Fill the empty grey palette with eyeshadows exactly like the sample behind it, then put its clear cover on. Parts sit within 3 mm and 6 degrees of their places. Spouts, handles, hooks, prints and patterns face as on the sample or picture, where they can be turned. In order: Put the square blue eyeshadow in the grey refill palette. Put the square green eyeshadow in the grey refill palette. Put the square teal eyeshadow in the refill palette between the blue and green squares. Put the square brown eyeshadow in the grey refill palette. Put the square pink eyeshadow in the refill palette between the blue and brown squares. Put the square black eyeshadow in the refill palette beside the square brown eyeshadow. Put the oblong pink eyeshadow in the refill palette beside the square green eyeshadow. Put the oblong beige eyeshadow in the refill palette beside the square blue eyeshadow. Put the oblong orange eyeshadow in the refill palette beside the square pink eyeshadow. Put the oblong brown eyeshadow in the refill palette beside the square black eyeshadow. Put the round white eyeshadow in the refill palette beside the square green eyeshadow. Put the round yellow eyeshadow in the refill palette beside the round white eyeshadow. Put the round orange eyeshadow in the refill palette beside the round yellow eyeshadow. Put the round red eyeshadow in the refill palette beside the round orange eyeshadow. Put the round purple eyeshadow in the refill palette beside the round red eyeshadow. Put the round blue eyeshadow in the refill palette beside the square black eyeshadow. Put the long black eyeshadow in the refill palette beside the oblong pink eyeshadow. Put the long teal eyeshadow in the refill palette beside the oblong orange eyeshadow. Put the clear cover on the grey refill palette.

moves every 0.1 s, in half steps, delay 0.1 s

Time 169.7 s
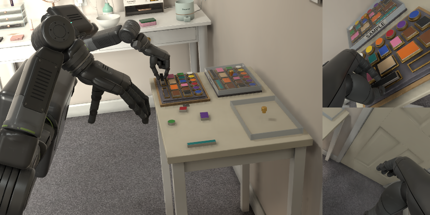C526 R469608457500600500600500503096t515488623i521606624m504606625r487607622l472604602e422613403 L487663648502600500401502488003t515467624i516443626m507455563r490458556l478459551e391636674

hold
hold
L498498498
L498498496
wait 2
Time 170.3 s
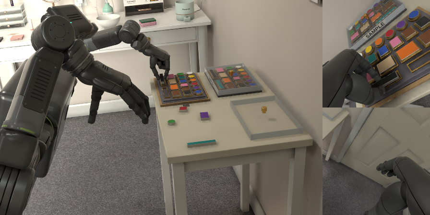C526 R469608457500600500600500503096t515488623i521606624m504606625r487607622l472604602e422613403 L487663648502600500401502488003t515467624i516443626m507455563r490458556l478459551e391636674

hold
L500500502500498500500
L502504502
L502506502500496500500
L502508500500496500500
